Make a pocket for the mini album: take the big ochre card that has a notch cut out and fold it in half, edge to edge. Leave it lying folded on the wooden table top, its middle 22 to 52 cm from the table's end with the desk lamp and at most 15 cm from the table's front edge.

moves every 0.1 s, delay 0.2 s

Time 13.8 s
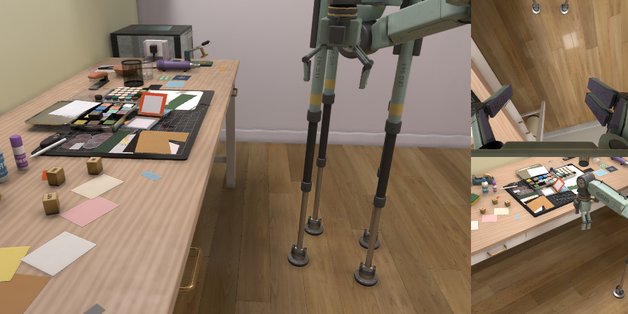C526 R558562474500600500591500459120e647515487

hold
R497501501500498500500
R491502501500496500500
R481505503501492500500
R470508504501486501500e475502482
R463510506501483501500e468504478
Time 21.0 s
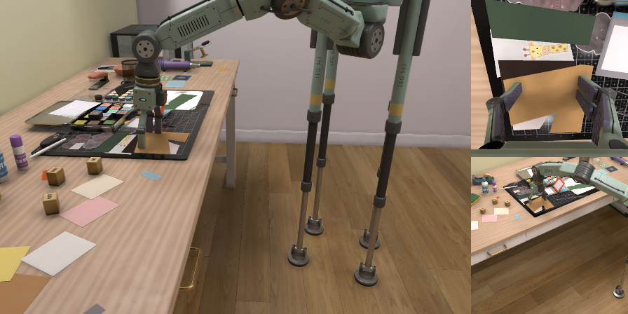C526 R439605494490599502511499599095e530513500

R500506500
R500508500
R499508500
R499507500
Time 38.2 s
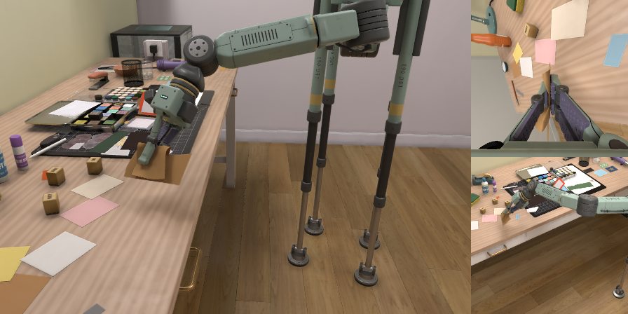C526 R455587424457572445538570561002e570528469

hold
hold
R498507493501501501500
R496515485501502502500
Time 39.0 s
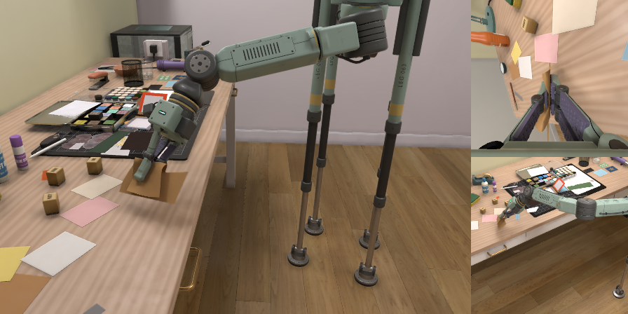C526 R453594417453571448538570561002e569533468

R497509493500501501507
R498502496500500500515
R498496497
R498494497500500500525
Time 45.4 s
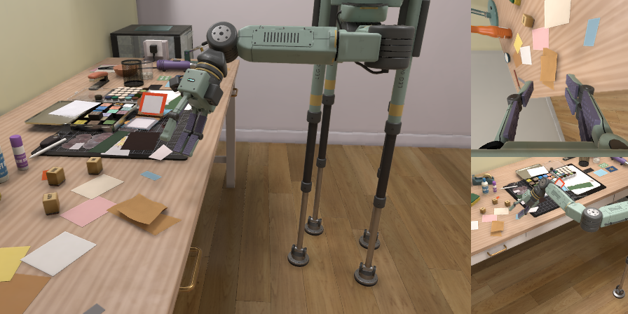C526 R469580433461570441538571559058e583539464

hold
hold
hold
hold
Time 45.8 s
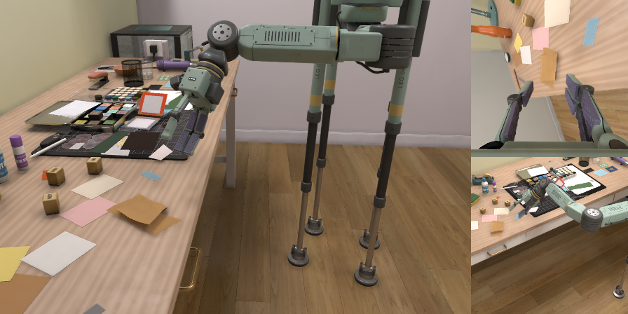C526 R469580433461571441538571559058e583539464

hold
hold
hold
hold
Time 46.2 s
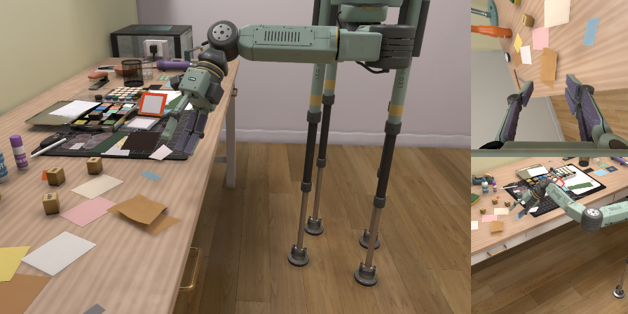C526 R469580433461571441538571559058e583539464

done
